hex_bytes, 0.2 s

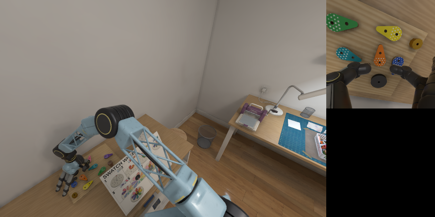R -564 912 412, -4 100 -8, -41 -9 -91, 42, tips 0 -34 158, 30 124 157, 0 31 161, -30 124 157. Base. Camera 1757, 0 63 78, 100 0 0

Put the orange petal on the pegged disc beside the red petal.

7F47EF8928C080780EB83800800800800800800800800800800800800800800800
